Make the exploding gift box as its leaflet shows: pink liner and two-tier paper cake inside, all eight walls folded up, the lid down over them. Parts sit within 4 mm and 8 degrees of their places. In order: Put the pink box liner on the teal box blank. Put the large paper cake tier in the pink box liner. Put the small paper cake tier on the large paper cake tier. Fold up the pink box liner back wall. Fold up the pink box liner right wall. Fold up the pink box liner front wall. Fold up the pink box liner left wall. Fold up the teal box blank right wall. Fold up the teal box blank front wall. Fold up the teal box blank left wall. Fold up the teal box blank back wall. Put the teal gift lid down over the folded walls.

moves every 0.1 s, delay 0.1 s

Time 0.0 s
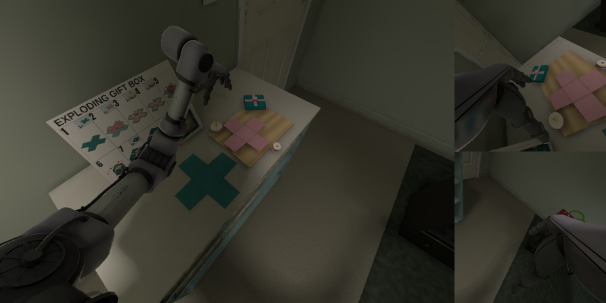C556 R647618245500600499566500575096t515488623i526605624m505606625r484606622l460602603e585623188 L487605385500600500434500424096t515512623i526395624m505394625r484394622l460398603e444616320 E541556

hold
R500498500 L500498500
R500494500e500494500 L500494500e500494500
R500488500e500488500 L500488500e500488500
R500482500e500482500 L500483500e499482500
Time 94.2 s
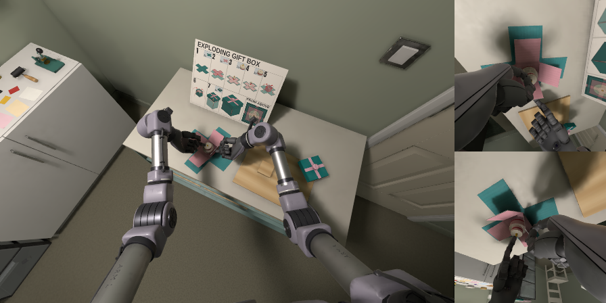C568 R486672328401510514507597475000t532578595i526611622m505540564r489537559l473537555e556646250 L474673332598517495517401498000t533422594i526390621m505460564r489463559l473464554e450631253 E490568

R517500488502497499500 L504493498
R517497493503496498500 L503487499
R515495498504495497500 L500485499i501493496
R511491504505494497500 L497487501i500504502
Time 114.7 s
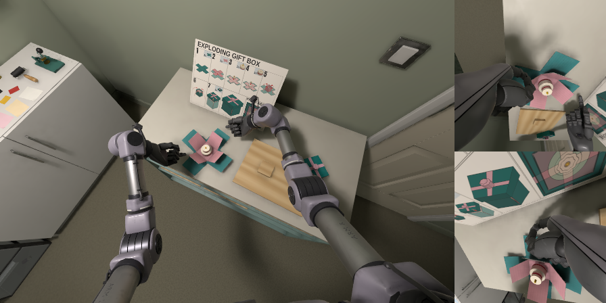C568 R494680355403524495522594527000t532578595i526610621m505540564r489537559l473537555e557633272 L454670324594519527514403520000t533422594i526390622m505460564r489463559l473464554e439643235 E490568

R500505499 L526499517507516500500
R500505499 L534503513507516500500
R499504499 L537505511507516500500
R499503500 L534504509506514500500
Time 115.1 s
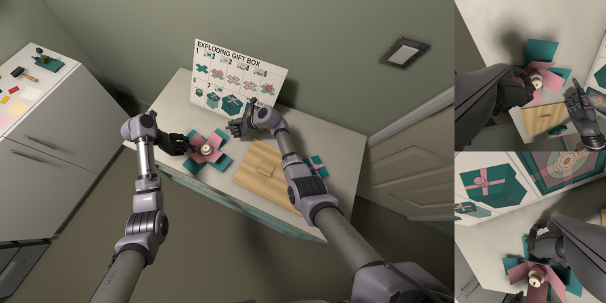C568 R494683354403524495522594527000t532578595i526610621m505540564r489537559l473537555e557632272 L465669330598517505517402507000t533422594i526390622m505460564r489463559l473464554e444635247 E490568

R500503500 L525503507504510501500
L514502504503505501500
hold
R499500499 L500501499500500500500
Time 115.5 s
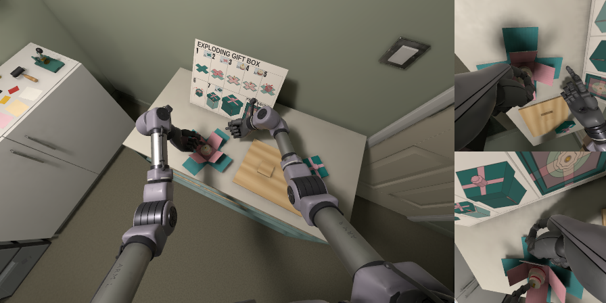C568 R494684354403524495522594527000t532578595i526610621m505540564r489537559l473537555e556632272 L474671332598517494517402499000t533422594i526390622m505460564r489463559l473464554e451631253 E490568

hold
R500500500
L498499499500499500500
R500500499 L492497490498495500500
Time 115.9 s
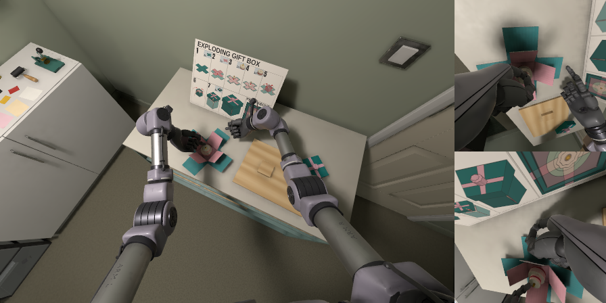C568 R494684354403524495522594527000t532578595i526610621m505540564r489537559l473537555e556632272 L474671331598517494517402499000t533422594i526390622m505460564r489463559l473464554e451631253 E490568

L484495480496490500500
R499500497 L477495471494486500500
R499499497 L475494468493483500500
R499499498 L476496468492482500500
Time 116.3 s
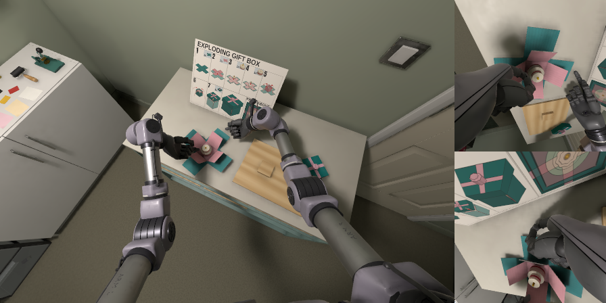C568 R493683354403524495522594527000t532578595i526610621m505540564r489537559l473537555e556633272 L467669323598518508517402508000t533422594i526390622m505460564r489463559l473464554e449638244 E490568

R499500497 L478501470492482500500
L481508475492483499500
R499499498 L484514478492483499500
R499499498 L486518480493482500500
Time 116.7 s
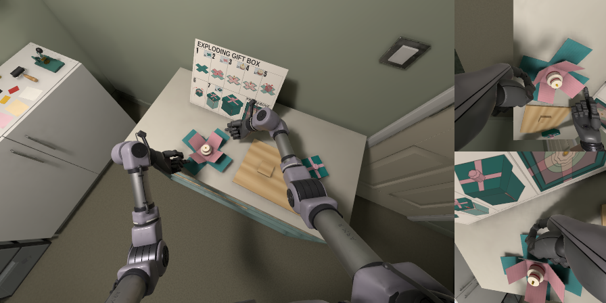C568 R493683353403524495522594527000t532578595i526610621m505540564r489537559l473537555e556634270 L458670313593521531514404523000t533422594i526390622m505460564r489463559l473464554e444647227 E490568

R500499498 L488520482493483500500
R500500498 L493522489495488500500
R500499499 L497522495497492500500
L499514499
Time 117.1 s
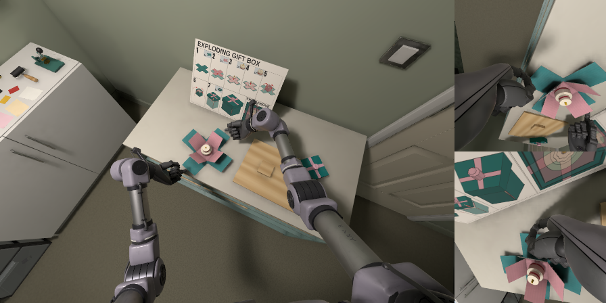C568 R493683352403524495522594527000t532578595i526610621m505540564r489537559l473537555e556634270 L454679307584524548508406533000t533422594i526390622m505460564r489463559l473464554e442650215 E490568

L500505499499499500500
hold
hold
L501502502
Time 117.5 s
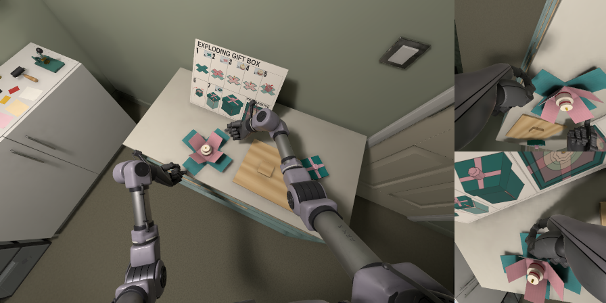C568 R493683352403524495522594527000t532578595i526610621m505540564r489537559l473537555e556635269 L454681307583524550507406534000t533422594i526390622m505460564r489463559l473464554e443650213 E490568

R500501500 L502504503
R499502500 L502505503
R499502499 L502503502
R498502497 L502502502
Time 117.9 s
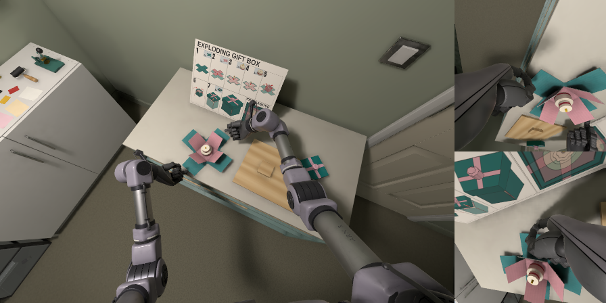C568 R493683352403524495522594527000t532578595i526610621m505540564r489537559l473537555e556635269 L454682308583524549507406534000t533422594i526390622m505460564r489463559l473464554e444650214 E490568

R497501496 L503501503
R496500496 L503500504
R497500496 L503500504
R498500497 L502499503
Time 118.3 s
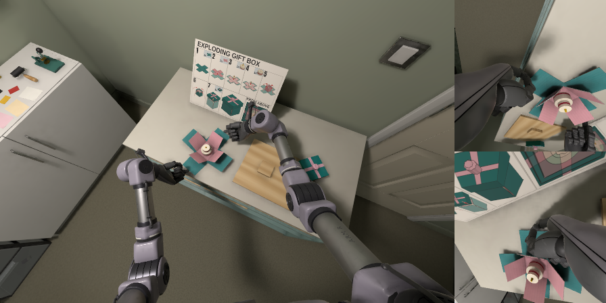C568 R492684350403524495522594527000t532578595i526610621m505540564r489537559l473537555e556636268 L455683309583524549507406534000t533422594i526390621m505460564r489463559l473464554e445650216 E490568

R499500498
R499499499 L501498501
R499498500i500498501 L501498501
R499498500 L501497501
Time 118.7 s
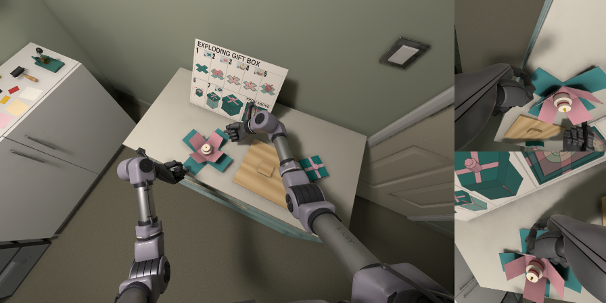C568 R491683350403524495522594528000t532578595i527612620m505540564r489537559l473537555e556636267 L456682310583525549507406535000t533422594i527388621m505460564r489463559l473464554e445650216 E490568

R499497500i500497502 L500497501i500503501
R499495499 L501495501
R499493498i500496502 L501493501i500504501
R498489497i500497501 L503489502
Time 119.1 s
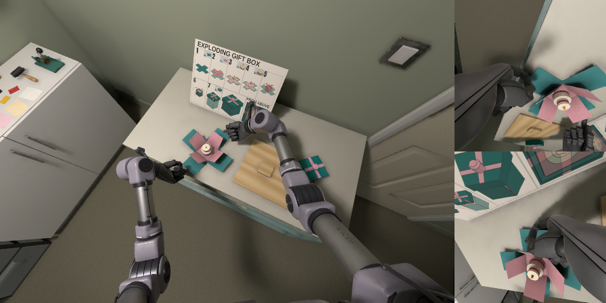C568 R491682350403524496522594528000t532578595i527612621m505540564r489537559l473537555e556636267 L456681310583525549507406535000t533422594i527388621m505460564r489463559l473464554e445650217 E490568

R497486496 L504485504
R495484495 L505483506
R494485494i500496501 L505485506i500504502
R494488493 L505487506
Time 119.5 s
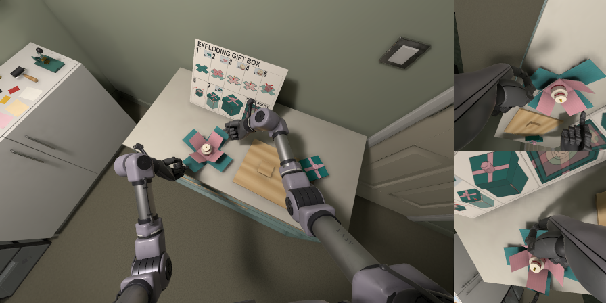C568 R490676348403524496522593528000t532578595i527612621m505540564r489537559l473537555e556638265 L457675311583525549508407535000t533422594i527389621m505460564r489463559l473464554e446650218 E490568

R495491494i500495502 L505490505
hold
R499501499 L501501500i500501500
R502508503 L498508496
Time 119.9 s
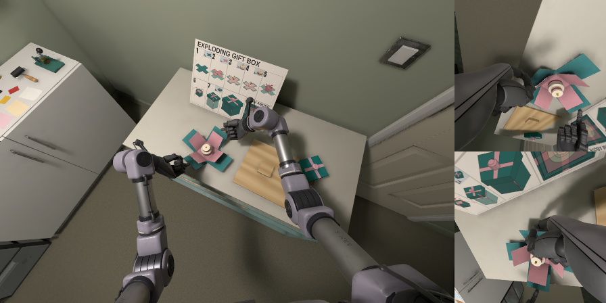C568 R489673347403524496522593528000t532578595i526608622m505540564r489537559l473537555e555639263 L458671313583525549508407535000t533422594i526392622m505460564r489463559l473464554e448649221 E490568

R505514506 L495514493i500499499
R506516507i500499500 L494516492
R506514507 L494514492i500499500
R506507507 L494507492
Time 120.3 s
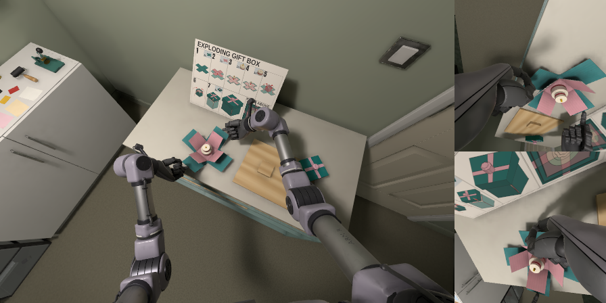C568 R491677349403524495522594528000t532578595i526607622m505540564r489537559l473537555e556637266 L456676310583525549507406535000t533422594i526391621m505460564r489463559l473464554e446650218 E490568

R506501508i500501499 L493500494i500499500
R504500505i500503499 L493493505502505500500
R502502503 L493489517504510500500
R500503502 L493486526506515499500
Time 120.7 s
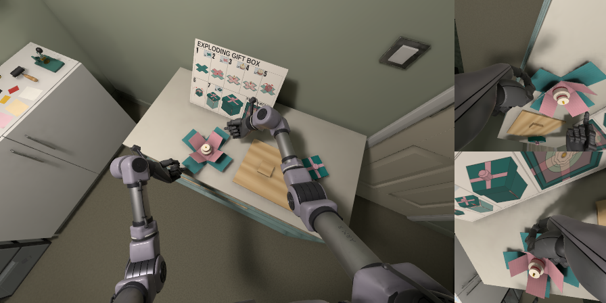C568 R493679351403524495522594527000t532578595i526609622m505540564r489537559l473537555e557635269 L454676310586523546508406532000t533422594i526390622m505460564r489463559l473464554e443650217 E490568

R500504501 L493485529507517499500
R500505501 L497486528507517500500
R500506500 L504489526507517500500
R500506500 L516494521507517500500
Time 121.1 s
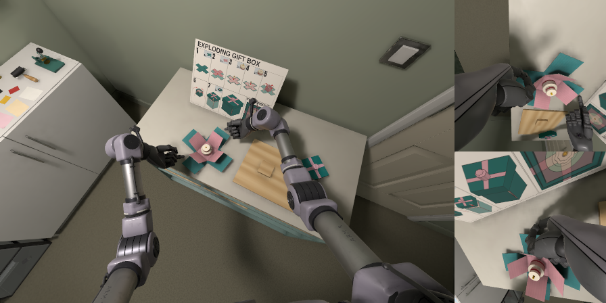C568 R493681352403524495522594527000t532578595i526610621m505540564r489537559l473537555e557635269 L452670321595519526514403520000t533422594i526390621m505460564r489463559l473464554e437643232 E490568

R500506499 L525499516507516500500
R500505499 L533503511507516500500
R500504499 L536504510507516500500
R500503500 L533504508506514500500
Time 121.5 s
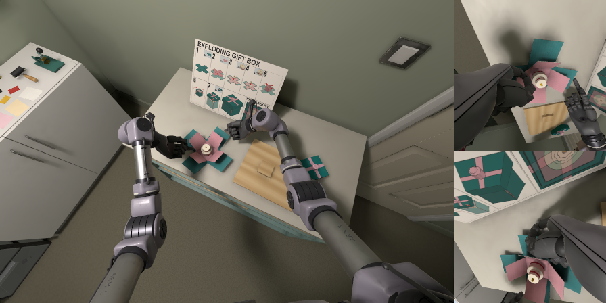C568 R493683352403524495522594527000t532578595i526610621m505540564r489537559l473537555e556635269 L463669327598517505517402506000t533422594i526390621m505460564r489463559l473464554e443637245 E490568

R499503499 L526504506504511501500
L513502503502506501500
L504501501
R500500500 L500500500
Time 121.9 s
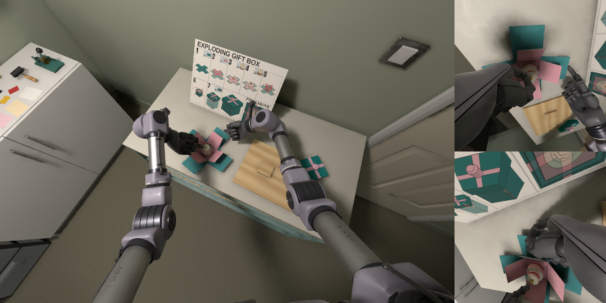C568 R492684351403524495522594527000t532578595i526610621m505540564r489537559l473537555e556635269 L472670328598517492517402499000t533422594i526390621m505460564r489463559l473464554e450633251 E490568

hold
hold
hold
R501499501 L500504501
R501499502 L500508502
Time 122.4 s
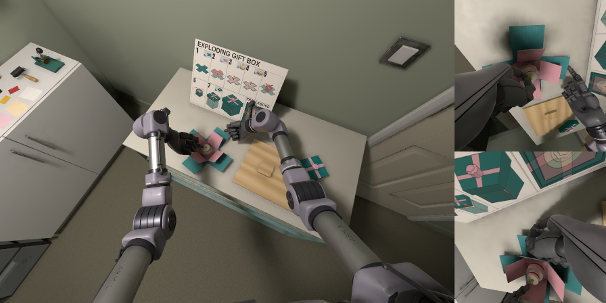C568 R492684351403524495522594527000t532578595i526610621m505540564r489537559l473537555e556635269 L472671328598517492517402499000t533422594i526390621m505460564r489463559l473464554e450633251 E490568

L500510502
R499500499 L499508501
R494501492 L499505500500499500500
R490500487 Li500496499
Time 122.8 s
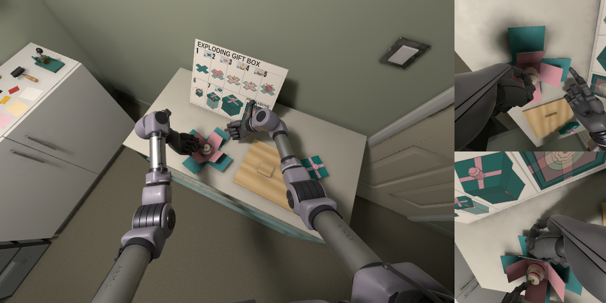C568 R492683352403524495522594528000t532578595i526610621m505540564r489537559l473537555e556635269 L472674329598517492517402499000t533422594i526393622m505460564r489463559l473464554e449632252 E490568

R489496487 Li501494498
R492491490
R493483490500500502500 L501500499
R492478487499500505500 Li501493497
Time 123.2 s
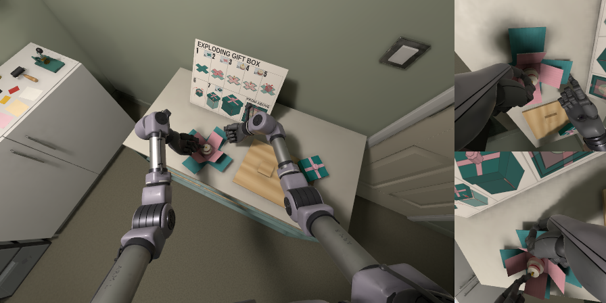C568 R489682347403524496522594528000t532578595i526610621m505540564r489537559l473537555e555638265 L472674329598517493517402499000t533422594i526394623m505460564r489463559l473464554e449632252 E490568

R489477483499499506500 Li501492497
R486480479500499507500 L500501499i501492497
R484486476500500507500 Li501491497
R483492475500500507500 Li501491496
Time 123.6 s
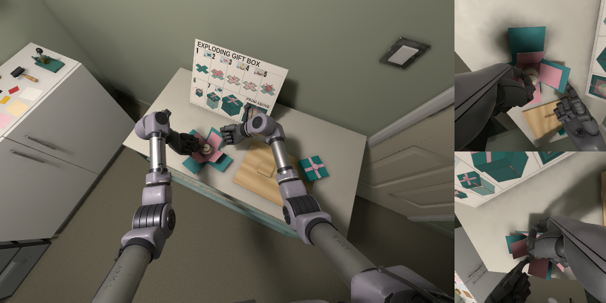C568 R485673341402517495515595527000t532578595i526610621m505540564r489537559l473537555e554642258 L472674329598517493517402499000t533422594i526393622m505460564r489463559l473464554e449632251 E490568

R486498480500499505500 L500501499500500500500i501490496
R489501485500499504500
R495501492 Li501490496
R500501499499500501500 Li501490496
